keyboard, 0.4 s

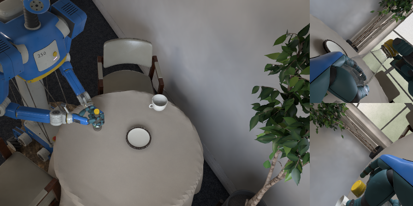R -146 1471 1067, 73 0 68, 68 5 -73, 41, tips 15 9 124, 15 85 126, 6 44 75. L -147 1566 1043, -4 0 -100, -100 -6 4, 5, tips 14 -35 120, 20 -60 121, 4 -51 115. Base. Camera 2402, 10 78 62, 99 -13 0

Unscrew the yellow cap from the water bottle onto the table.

R> d1 x4 thumb 0 6 0 index 0 -5 0 L> x5
